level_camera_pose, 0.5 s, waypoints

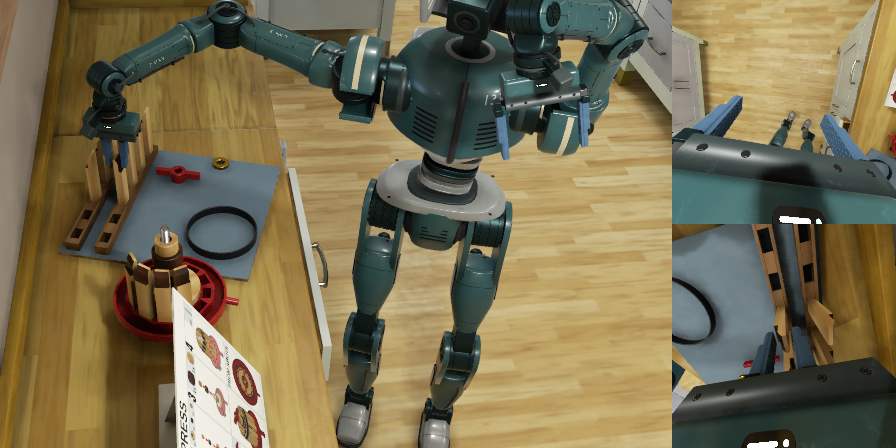R -400 1169 1467, 0 100 0, -99 0 12, 24. L 379 766 1061, 26 94 -23, -97 26 -2, 110. Base. Camera 2239, 5 67 74, 100 -7 0
R400792617500600500401500512024 L595692515526594477403526498110 B500500500

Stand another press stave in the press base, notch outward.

R400793617500600500401500512000
